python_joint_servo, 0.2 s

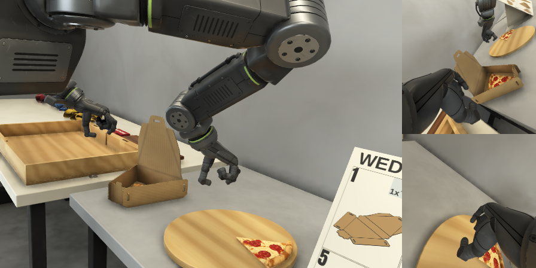R joints 88 49 -131 126 28 -79 130, 419 -226 896, -1 1 -100, 86 -51 -1, 23, tips 14 15 91, 13 64 92, 5 37 62, -8 34 55, -18 33 50. L joints 20 72 -54 133 41 -28 17, 378 150 946, 16 -21 -97, -62 74 -26, 18, tips 14 -18 90, 14 -61 92, 5 -36 62, -8 -34 56, -18 -33 50. Torso joints 807. Base. Camera -243 -665 1190, 78 59 -21, 61 -79 7
right.servo_j([1.533, 0.849, -2.280, 2.200, 0.487, -1.374, 2.270])
right.gripper.move(0.023)
right.move_thumb(0.014, 0.015, 0.091)
right.move_index(0.013, 0.064, 0.092)
right.move_middle(0.005, 0.037, 0.062)
right.move_ring(-0.008, 0.034, 0.055)
right.move_little(-0.018, 0.033, 0.050)
left.servo_j([0.351, 1.248, -0.951, 2.321, 0.712, -0.493, 0.300])
left.gripper.move(0.018)
left.move_thumb(0.014, -0.018, 0.090)
left.move_index(0.014, -0.061, 0.092)
left.move_middle(0.005, -0.036, 0.062)
left.move_ring(-0.008, -0.034, 0.056)
left.move_little(-0.018, -0.033, 0.050)
torso.move(0.807)
base.move(0.000, 0.000, 0.000)

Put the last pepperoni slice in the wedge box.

right.servo_j([1.538, 1.029, -2.305, 2.179, 0.509, -1.383, 2.334])
right.move_thumb(0.013, 0.014, 0.091)
left.servo_j([0.351, 1.248, -0.951, 2.322, 0.710, -0.494, 0.300])
left.gripper.move(0.019)
left.move_index(0.014, -0.060, 0.092)
left.move_ring(-0.008, -0.034, 0.055)
left.move_little(-0.018, -0.033, 0.049)
